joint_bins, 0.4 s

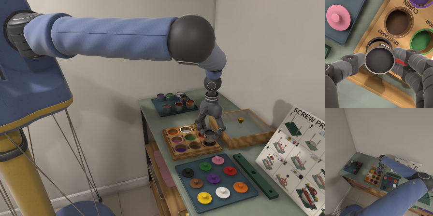R joints 97 68 -120 104 -66 -3 29, 648 -552 89, 0 0 -100, -9 100 0, 45, tips 0 -35 176, 15 33 178, -15 33 178. Torso joints 859. Camera -100 -1161 749, 53 70 -47, 77 -63 -6

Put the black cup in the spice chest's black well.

120 125 128 124 135 126 126 51 128 128 128 128 128 128 128 128 128 128
